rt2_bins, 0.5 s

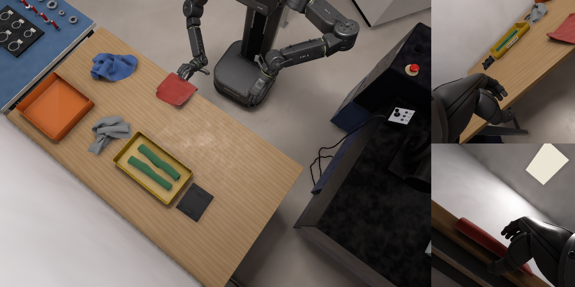R 586 -115 815, 100 5 -9, 9 0 100, 58, tips 12 4 104, 18 74 105, 3 75 105, -10 75 102, -23 76 91. L 543 266 970, 0 0 -100, -100 9 0, 29, tips 13 -19 104, 18 -60 105, 3 -60 105, -11 -60 102, -23 -62 92. Base. Camera 1108 433 2095, -24 -16 -96, -54 84 0

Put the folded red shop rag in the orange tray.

0 128 128 131 128 128 128 130 128 132 128 128 123 128 128 123 128 128 123 128 128 127 128 128 128 128 128 128 128 163 128 128 128 128 128 128 128 128 128 128 128 128 128 128 128 128 128 128
